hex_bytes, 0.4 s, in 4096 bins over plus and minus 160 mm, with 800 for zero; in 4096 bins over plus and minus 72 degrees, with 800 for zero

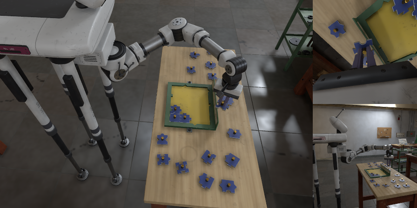R 306 799 644, 1 100 0, -90 1 44, 11. Base. Camera 916, 0 78 62, 100 0 0

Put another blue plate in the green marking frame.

896AB87F58017F53DDFFF800800800
